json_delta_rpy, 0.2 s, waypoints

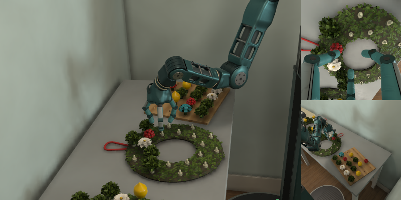R 471 191 958, 0 0 -100, -91 42 0, 61, tips 0 -39 152, 34 19 152, -34 20 152. Base. Camera 331 1445 1695, 12 -88 -45, -99 -10 -7

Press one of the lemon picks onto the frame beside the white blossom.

{"arm": {"position": {"x": -6.1, "y": -57.0, "z": -0.7}, "rotation": {"roll": -0.4, "pitch": 0.1, "yaw": -2.0}, "thumb": {"thumb_x": 0.0, "thumb_y": 0.6, "thumb_z": 0.0}, "index": {"index_x": 0.2, "index_y": 0.0, "index_z": 0.0}, "middle": {"middle_x": -0.2, "middle_y": 0.0, "middle_z": 0.0}}, "base": {"forward": -0.1, "left": 0.0, "turn_left": 0.0}}
